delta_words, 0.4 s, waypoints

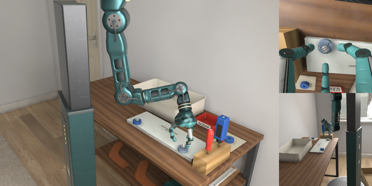R 218 691 1010, 0 100 0, -29 0 96, 63, tips 0 -39 152, 35 20 152, -34 20 152. Base. Camera 1548, 0 41 91, 100 -1 0

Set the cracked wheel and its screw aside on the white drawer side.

R right 1 down 43 near 1 tipaway 0 close 1t500500500i500500500m501499500 B500500500
